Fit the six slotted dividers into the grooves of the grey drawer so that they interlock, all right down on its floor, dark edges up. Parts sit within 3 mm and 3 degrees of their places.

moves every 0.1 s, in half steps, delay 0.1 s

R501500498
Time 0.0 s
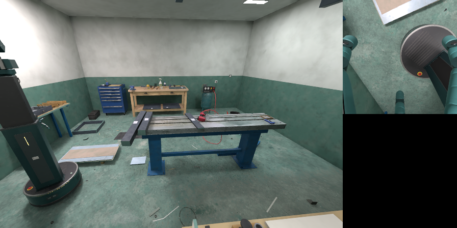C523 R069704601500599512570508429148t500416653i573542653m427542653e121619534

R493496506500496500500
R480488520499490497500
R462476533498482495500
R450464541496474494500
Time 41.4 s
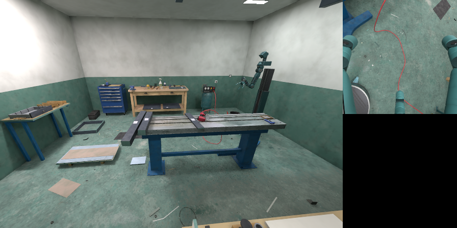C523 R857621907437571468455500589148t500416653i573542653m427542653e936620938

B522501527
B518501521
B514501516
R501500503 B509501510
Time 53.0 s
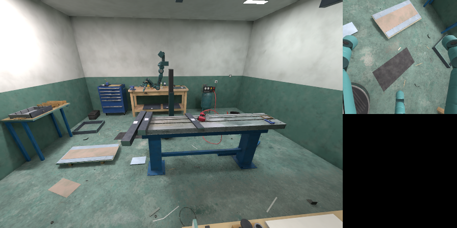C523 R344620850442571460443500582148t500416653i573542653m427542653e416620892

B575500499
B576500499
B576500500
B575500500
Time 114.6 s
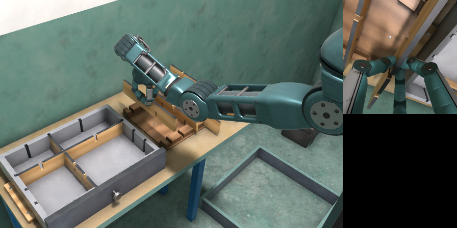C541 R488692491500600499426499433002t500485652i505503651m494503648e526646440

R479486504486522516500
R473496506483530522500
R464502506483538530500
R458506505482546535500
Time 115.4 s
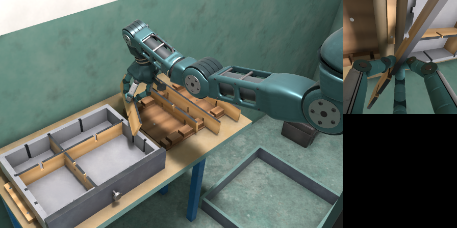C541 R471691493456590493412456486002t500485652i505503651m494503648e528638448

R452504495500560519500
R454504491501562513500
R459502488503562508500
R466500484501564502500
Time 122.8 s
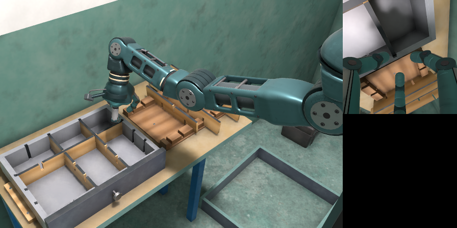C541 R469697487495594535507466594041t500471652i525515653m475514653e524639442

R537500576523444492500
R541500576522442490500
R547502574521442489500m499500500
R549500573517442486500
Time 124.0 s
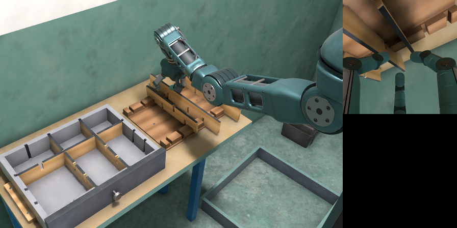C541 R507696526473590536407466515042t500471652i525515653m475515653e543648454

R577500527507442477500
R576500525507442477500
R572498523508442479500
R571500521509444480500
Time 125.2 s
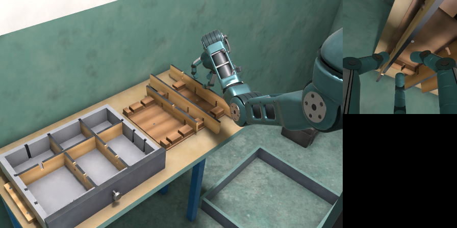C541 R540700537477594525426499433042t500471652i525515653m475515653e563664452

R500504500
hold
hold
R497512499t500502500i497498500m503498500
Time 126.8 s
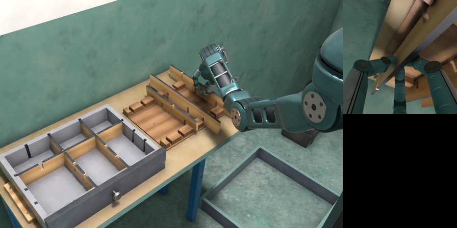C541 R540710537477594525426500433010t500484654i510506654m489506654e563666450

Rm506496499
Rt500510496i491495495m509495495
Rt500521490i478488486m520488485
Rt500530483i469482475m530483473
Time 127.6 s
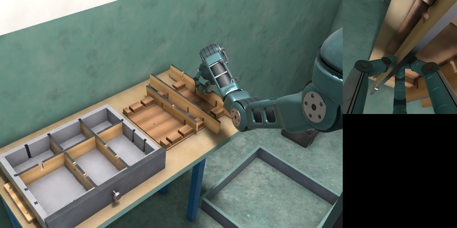C541 R540711537477594525426500433002t500485653i505503651m495503651e563666450

R500484500
R500474500m530483471
R500466500
R500454500
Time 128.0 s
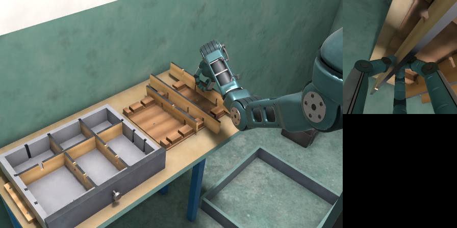C541 R540706537477594525426500433002t500485653i505503651m495503651e563665451

R499448498
R499448498
R500454500
R500468500
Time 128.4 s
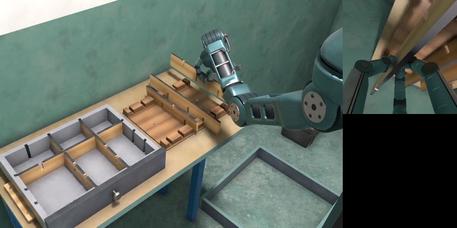C541 R540695537477594526426500433002t500485653i505503651m495503651e562663453

R500482500
R500490500
R500496500
hold
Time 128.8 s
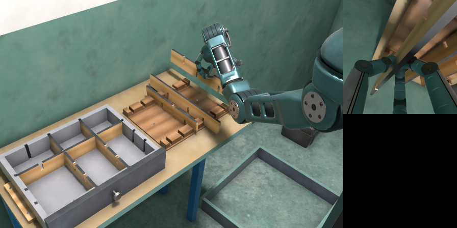C541 R540692537477594525426500433002t500485653i505503651m495503651e562662453

hold
R492488488500496500500
R480478472500488500500
R464482454500480500500
R453492437500474500500
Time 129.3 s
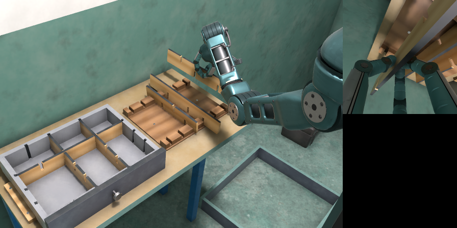C541 R535689532475594523431500427002t500485653i505503651m495503651e561664451

R444498427500470500500
R441500422500468500500
R438500418500466500500
R437500419500466500500
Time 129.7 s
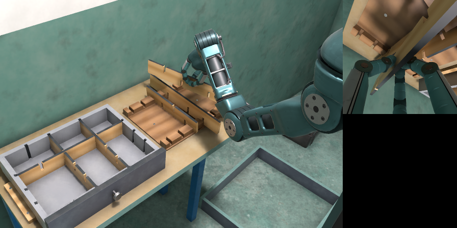C541 R522689515471594517451501413002t500485653i505503651m495503651e558671441

R438500421500466500500
R438500421500466500500
R438500421500466500500
R438500421499466498500
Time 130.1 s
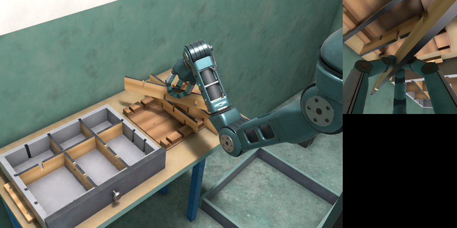C541 R508689497467594510475501403002t500485653i505503651m495503651e554676433

R438498421500466500500
R438500418498466501500
R438500418498466501500
R438498421500466500500
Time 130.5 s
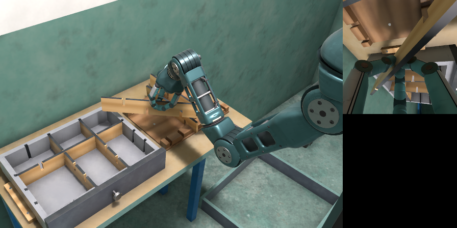C541 R494689479466594501500501400002t500485653i505503651m495503651e550678426

R438498421500466500500
R438500421500466500500
R438500421500468500500
R437498419500468500500
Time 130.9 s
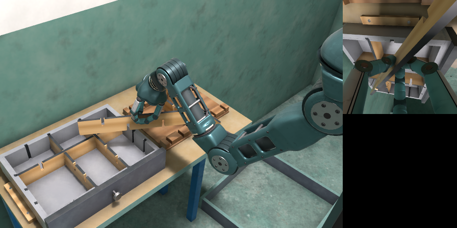C541 R481689461468594493526502403002t500485653i505503651m495503651e545678420

R438498421499466503500
R438498421499466503500
R436498422500466500500
R439500423500468500500
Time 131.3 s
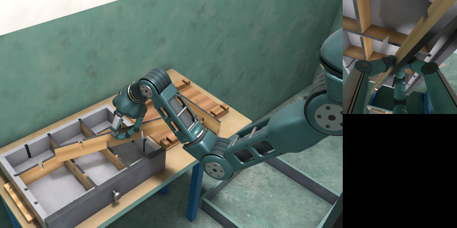C541 R467689444470594485550502413002t500485653i505503651m495503651e539676414

R446504430501472502500
R456508443501476502500
R468514461498482501500
R479518475498488501500
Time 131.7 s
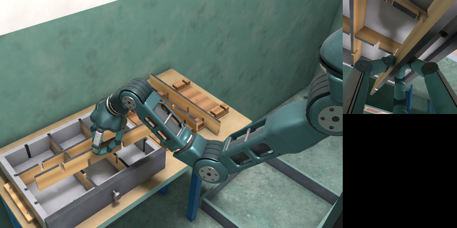C541 R457691431473594480565502424002t500485653i505503651m495503651e535674410

R490514488
R498508497
R502504499
hold
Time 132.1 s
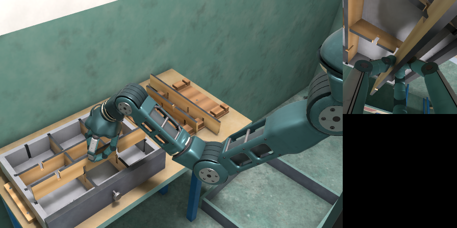C541 R455694429474594479566502425002t500485653i505503651m495503651e535674409

hold
hold
R500502500
R502506499
R502508499
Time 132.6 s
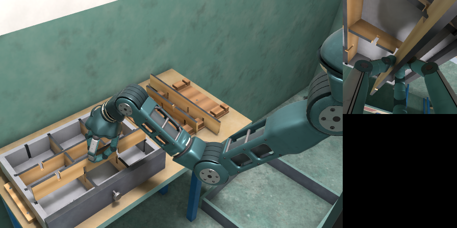C541 R455694429474594479566502425002t500485653i505503651m495503651e536675409

R500508500
R500506500
R501506502
R501506502
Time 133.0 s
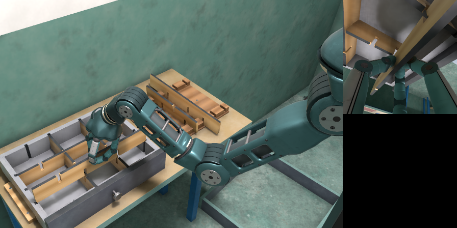C541 R455696429474594479566502425002t500485653i505503651m495503651e536675409

R500508500
R500510500
R500510500
R502506499
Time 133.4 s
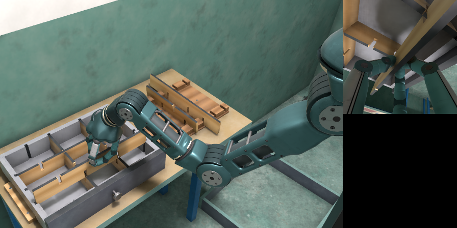C541 R455698429474594479566502425002t500485653i505503651m495503651e537676409

hold
hold
hold
R500506500
R500514500
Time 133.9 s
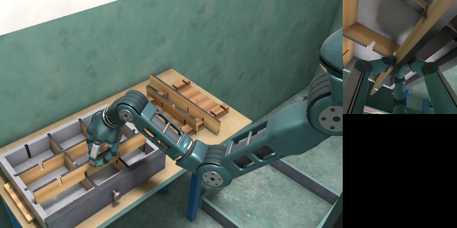C541 R455699429474594479566502425002t500485653i505503651m495503651e538676408

R500520500
R500524500
R500526500
R500526500
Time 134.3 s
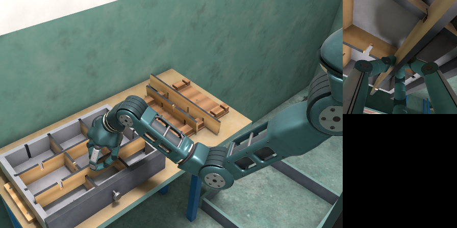C541 R455704429474594479566502425002t500485653i505503651m495503651e539678408

R500526500
R500524500
R500518500
R500514500
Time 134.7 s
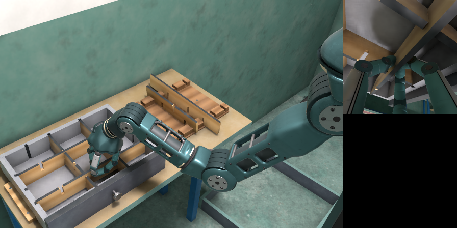C541 R455710429474594479566502425002t500485653i505503651m495503651e541679407

R501510502
R501508502
R500504500
hold
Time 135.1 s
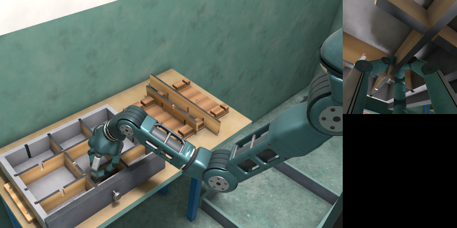C541 R455711429473594479566502425002t500485653i505503651m495503651e541679407

hold
Rt500517492i483490488m517490488
R500502500t500499500i499500500m501500500
R500500500i501500500m499500500
R500496500t500499500i501501500m499501500
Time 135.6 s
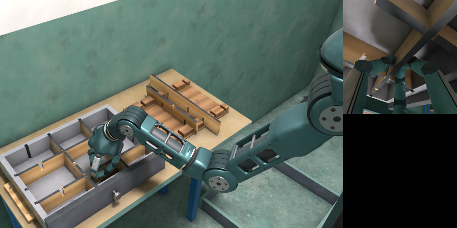C541 R455711429473594479566502425006t500482654i507504652m493504652e541679407

R500482500t500499499i501501499m499501499
R499464503t500498499i502501499m498501499
R503446508496508498500t500493499i510506500m490506500
R505438516491520496500t500488499i517510501m482510500
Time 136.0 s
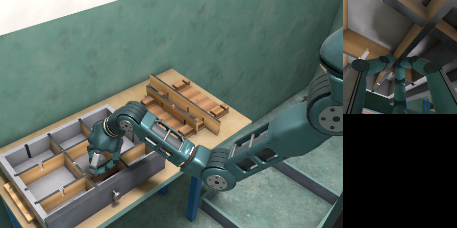C541 R456704430473594479565501424012t500480653i510506651m490506652e539677408

R508450528483536492500t500489499i517510501
R512468537476550489500t500495500i511506501
R514484541472556489500m496502501
R515494542470556493500t500501500
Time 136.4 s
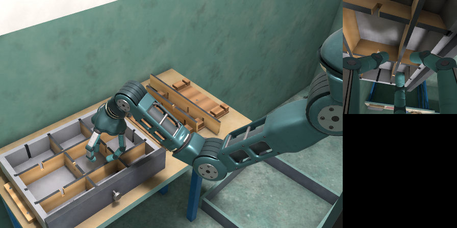C541 R458696437471592473535484408042t500470653i525515652m475515652e534672414

R515498542469554496500
R514498544470554498500
R514498544470556498500
R514500544469556501500
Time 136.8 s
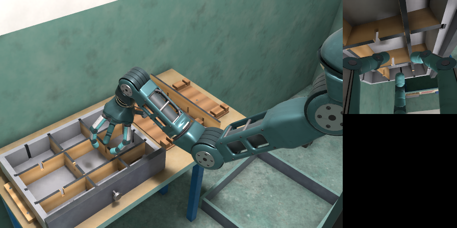C541 R461696446460585467495461408042t500471652i526515652m475515653e534670420

R512500545470556505500
R512500545470556505500
R513500546471556507500
R512498549474556507500
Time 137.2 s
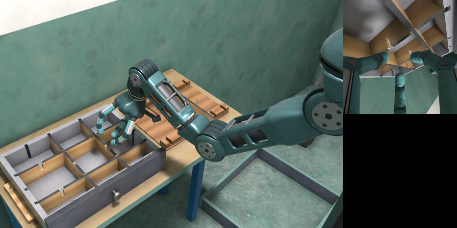C541 R463695456442575469461441429042t500471652i526515652m475515653e538670426

R512500552472556508500
R510500553472556508500
R511500557472556508500
R511500562472556508500
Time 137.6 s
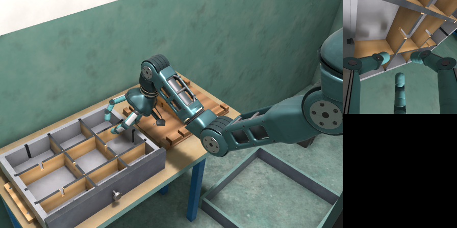C541 R465695468427566483442426465042t500471652i526515652m475515653e542670431

R514500567471556507500
R515500569469556508500
R521500570468554506500
R525500569465552505500
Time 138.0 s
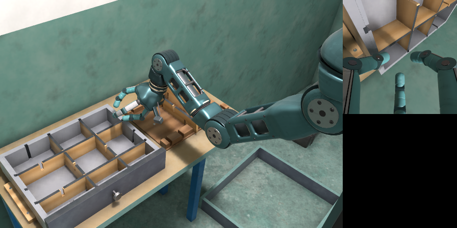C541 R469695484420560501440420508042t500471652i526515652m475515653e545667438

R529500564465552508500
R533502559467554507500
R539500551468554506500
R541500542469556508500
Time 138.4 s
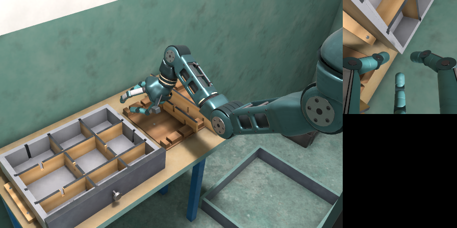C541 R476695497421558518457425550042t500471652i526515652m475515653e550666443

R543502534471556507500
R543500530472556504500
R544500524471556502500
R543500520471556502500
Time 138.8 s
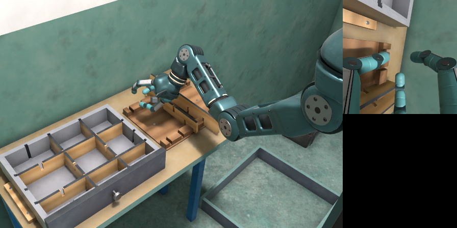C541 R486695505430561537487439578042t500471652i526515652m475515653e555669443

R542502518469556501500
R541500516469556501500
R543500515468556502500
R544502513466554503500
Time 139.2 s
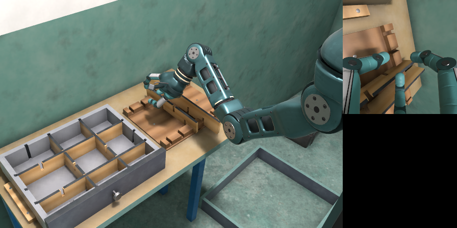C541 R496695509448571548524459588042t500471652i526515652m475515653e559671442

R544502513464552504500
R542500514463550505500
R538500511467546507500
R534502509470540509500
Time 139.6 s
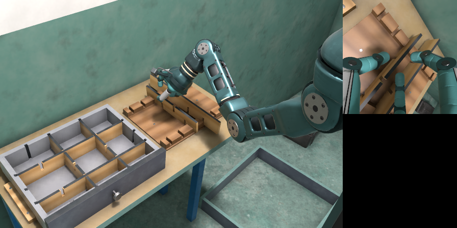C541 R505696511463582544557483580042t500471652i526515652m475515653e562671444

R528506506477530508500
R522512505483524506500
R517516504487516506500
R511516502490510504500
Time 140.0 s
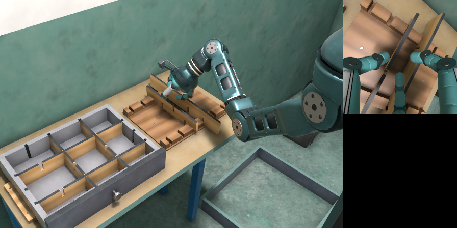C541 R510698512466586538572498569042t500471652i526515652m475515653e565671445

R506510501
R501506502500502500500
R500504500
hold
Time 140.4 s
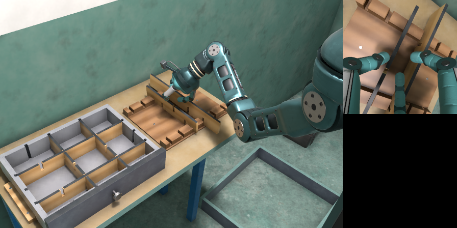C541 R511700512466587537574500567042t500471652i526515652m475515653e566672444

hold
hold
R496510498t500503500i498499500m503498500
R493524493t500505500i496498500m505497500
R495536492
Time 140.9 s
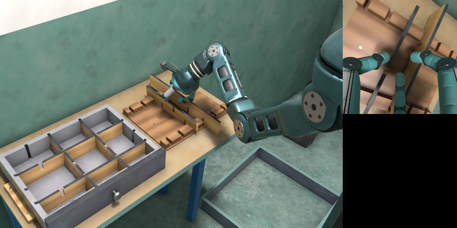C541 R511702512466586537574500567040t500472652i525514652m476514653e565673443

R497538495t500505500i496498500m505497499
R498532497t500505500i496498500m505497499
R499524498t500505500i496498500m505497500
Rt500505500i496498500
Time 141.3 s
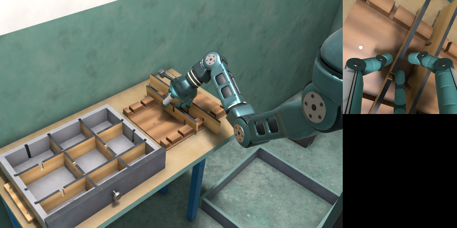C541 R510709511466586537574500567027t500479652i520512652m482511652e566674441

Rt500505500i496498500m504498500
R500500500t500505500i496498500m505497500
Rt500505500i496498500
Rt500505500i496498500m505497500
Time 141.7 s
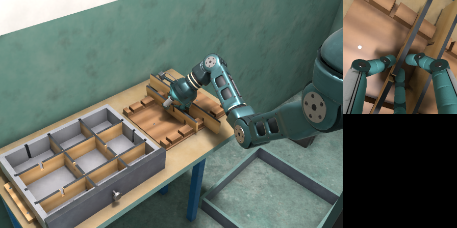C541 R510710511466586537574500567017t500484652i516509652m485508653e566674441

Rt500499500i496498500m506497499
Rt500499499i496498500m506496499
Ri496498500m507496499
Ri496498500m507496498
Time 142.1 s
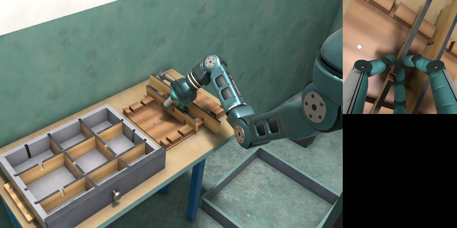C541 R510710511466586537574500567013t500484653i512507652m488507654e566674441

Ri496498500m508496498
Ri496497500
Rt500505498i494496497m510494495
R498500497498500501500t500516492i482489487m522487484
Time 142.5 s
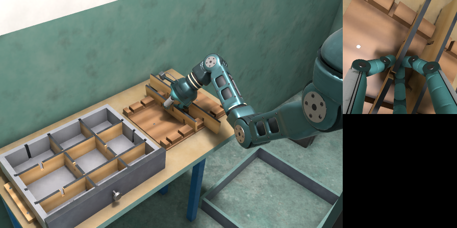C541 R510710511467586538574499567008t500483652i508505653m491505654e566674441

R498498497t500526485i472484476m532481472
R495492496t500529482i472484474m533481469
R495486496500500500500i472484474m533481469
R495474496
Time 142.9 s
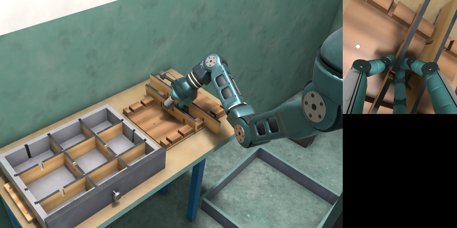C541 R510709512467587537574500567002t500484652i505503650m494503652e566674442

R497464495
R497454495
R499448498
R498446501
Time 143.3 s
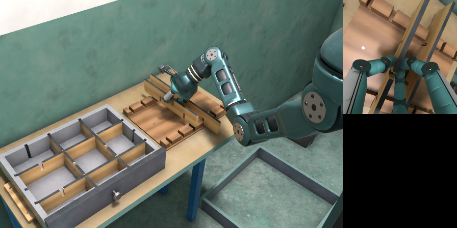C541 R510700511467587537574500567002t500484652i505503650m495503652e565673443

R501454502
R500466500
R500480500
hold
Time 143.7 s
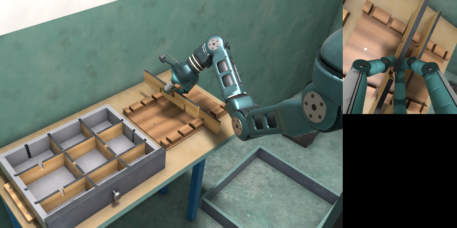C541 R510692511467587537574500567002t500484652i505503650m495503652e564670446

hold
R500498500
hold
R499496498
R488490489
R473482477
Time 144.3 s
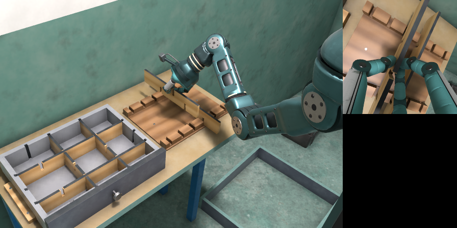C541 R509692511467587537574500567002t500484652i505503650m495503652e564670445

R453486459
R436494444498500501500
R425500431
R422500426
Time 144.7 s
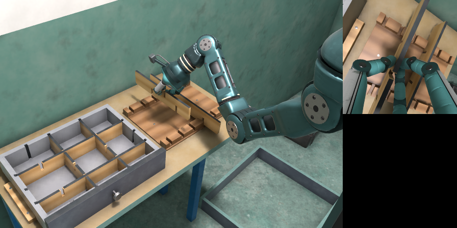C541 R498689501466587537574501567002t500484652i505503650m495503652e557672440

R421498425
R421498425499500503500
R422496426
R422494426498502501500
